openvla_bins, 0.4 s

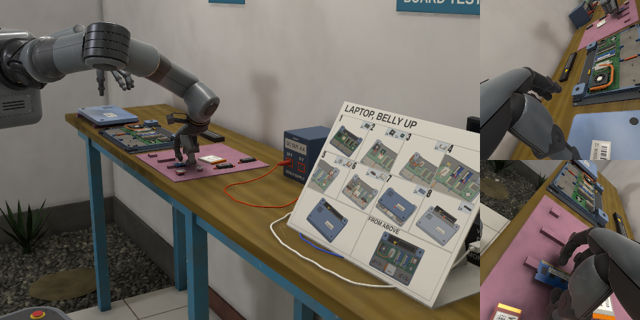R -152 8 1721, 0 96 27, -38 -25 89, 20, tips 17 22 107, 26 71 109, 6 44 75, -13 40 66. L -467 -260 2255, 24 96 16, -87 14 48, 96, tips 17 13 122, 29 -106 123, 6 -107 125, -18 -107 121. Base. Camera 490, 0 -96 -27

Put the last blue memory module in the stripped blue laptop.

128 128 128 128 128 128 32 128 132 128 127 122 128 128 128 128 128 128 128 128 128 128 128 128 128 255 128 128 128 128 128 128 128 128 128 128 128 128 128 128 128
